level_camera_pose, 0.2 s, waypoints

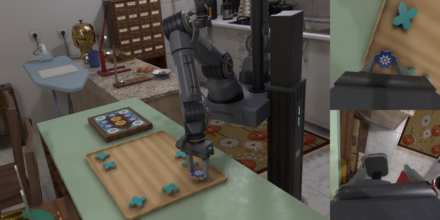R 181 377 1986, 0 100 0, 64 0 77, 110. L 47 654 1054, 0 100 0, -73 0 68, 56. Base. Camera 694, -4 36 93, 99 11 0
R545594746500600500564500577110 L512663513500600500427500568056 B500500500

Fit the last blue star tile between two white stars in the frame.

L509657517500600500427500568052
